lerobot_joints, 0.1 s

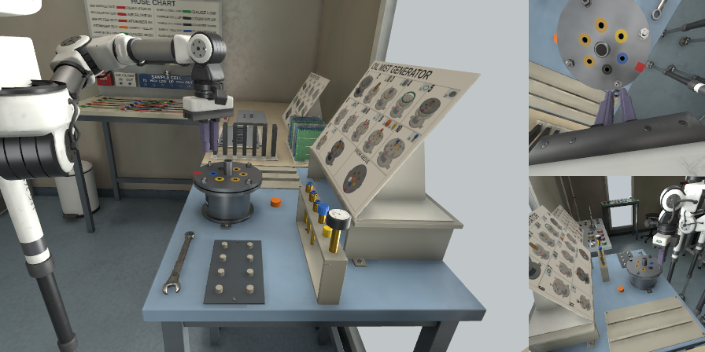R joints -93 109 69 127 62 94 -154, 553 138 1002, 0 -1 -100, -90 -43 0, 12. Torso joints 575. Camera 485 -579 1237, 26 88 -40, 96 -26 5
{"j1.pos": -93.2, "j2.pos": 109.2, "j3.pos": 69.4, "j4.pos": 127.3, "j5.pos": 62.1, "j6.pos": 93.6, "j7.pos": -154.0, "grip.pos": 11, "t1.pos": 574.7}

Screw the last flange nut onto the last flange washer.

{"j1.pos": -93.2, "j2.pos": 109.0, "j3.pos": 70.0, "j4.pos": 127.9, "j5.pos": 62.8, "j6.pos": 93.1, "j7.pos": -154.7, "grip.pos": 9, "t1.pos": 575.3}
